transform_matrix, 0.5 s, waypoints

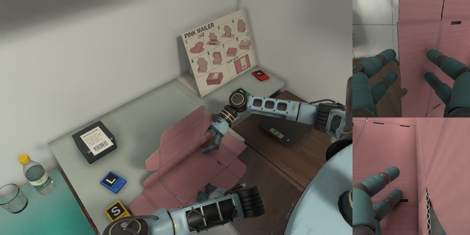R 475 -182 883, 10 85 -52, 99 -5 11, 29, tips 19 -23 131, 19 23 131, -19 23 131, -19 -21 131. L 314 -36 858, 51 -2 -86, 86 -4 51, 40, tips 19 28 131, 19 -28 131, -19 -29 131, -19 28 131. Base. Camera 135 288 1639, 49 -49 -72, -72 -70 -1
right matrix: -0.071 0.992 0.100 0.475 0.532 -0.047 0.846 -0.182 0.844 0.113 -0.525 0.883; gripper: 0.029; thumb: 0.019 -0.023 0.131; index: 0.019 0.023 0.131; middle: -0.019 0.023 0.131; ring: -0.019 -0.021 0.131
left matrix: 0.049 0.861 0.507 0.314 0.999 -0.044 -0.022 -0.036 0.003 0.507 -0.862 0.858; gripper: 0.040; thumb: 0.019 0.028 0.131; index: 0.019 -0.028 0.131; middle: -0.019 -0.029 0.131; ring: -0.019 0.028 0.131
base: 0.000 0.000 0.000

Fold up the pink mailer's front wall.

right matrix: -0.087 0.990 0.112 0.475 0.534 -0.049 0.844 -0.179 0.841 0.133 -0.524 0.870; gripper: 0.014; index: 0.019 0.013 0.128; ring: -0.019 -0.032 0.134
left matrix: 0.052 0.869 0.493 0.370 0.999 -0.044 -0.027 -0.039 -0.002 0.494 -0.870 0.917; gripper: 0.029; index: 0.019 -0.027 0.131; middle: -0.019 -0.028 0.131
